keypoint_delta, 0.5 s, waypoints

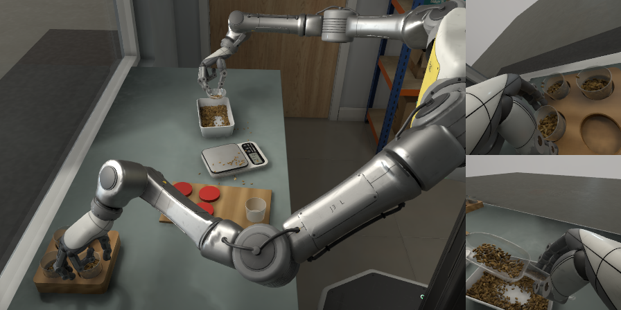R -65 763 1372, 7 84 -53, -99 1 -10, 15, tips 16 35 134, 26 66 135, 7 66 135, -11 47 60. L -325 801 646, 0 100 -1, 82 0 58, 66, tips 12 -9 134, 26 -91 136, 7 -92 136, -11 -43 69. Base. Camera 863, 0 61 79, 100 0 0

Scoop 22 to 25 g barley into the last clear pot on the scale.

R499491502484508512513507515t496523492i497488496m499490495r500499500 L501483500504499503496499498t500500500i500500500m500500500r500500501 B500500500
